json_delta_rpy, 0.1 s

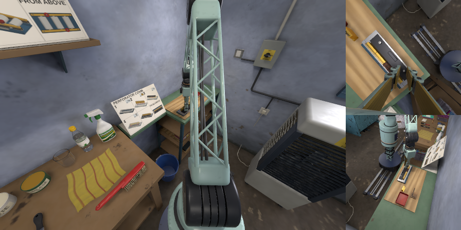R 530 -602 928, -2 -3 -100, -67 74 -1, 23. Base. Camera 36 147 1600, 50 -57 -65, -75 -66 0

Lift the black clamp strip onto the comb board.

{"arm": {"position": {"x": 0.3, "y": -4.5, "z": 3.1}, "rotation": {"roll": -2.8, "pitch": 1.9, "yaw": 3.9}}}
